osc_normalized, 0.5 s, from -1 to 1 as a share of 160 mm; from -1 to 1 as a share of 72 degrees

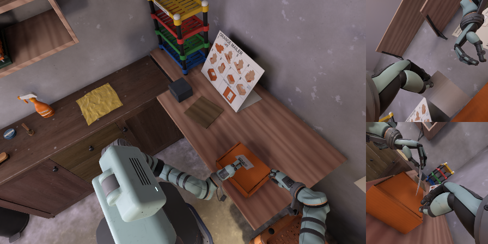R 552 -132 960, 1 42 -91, 2 91 42, 3, tips 13 31 105, 18 47 105, 4 47 105. L 473 -14 999, 92 9 -37, -38 7 -92, 0, tips 13 -39 103, 18 -44 105, 3 -44 106. Base. Camera 157 -247 1941, 20 51 -84, 84 -53 -12

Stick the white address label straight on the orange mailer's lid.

[0.000, 0.000, 0.000, 0.000, 0.000, 0.000, 0.93, 0.000, 0.000, 0.000, 0.000, 0.000, 0.000, 0.000, 0.000, 0.000, 0.002, 0.013, -0.003, 0.000, 0.000, 0.000, 1.00, 0.000, 0.000, 0.000, 0.000, 0.000, 0.000, 0.000, 0.000, 0.000, 0.000, 0.000, 0.000]
